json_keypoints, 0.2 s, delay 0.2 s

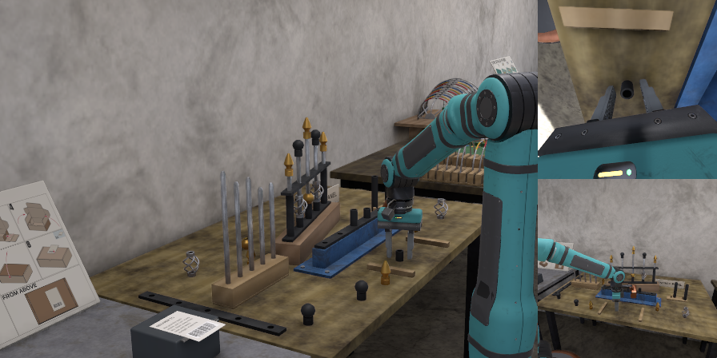R 455 -259 780, -1 0 -100, 91 42 -1, 43. Base. Camera -493 1232 1410, 67 -70 -23, -73 -68 -3
{"arm": {"points": [455.4, -258.9, 900.1, 426.2, -272.3, 780.3, 483.3, -245.9, 779.9]}, "base": [0.0, 0.0, 0.000]}

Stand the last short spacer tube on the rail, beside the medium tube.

{"arm": {"points": [455.0, -259.5, 899.8, 442.4, -265.2, 779.8, 467.3, -253.7, 779.8]}}
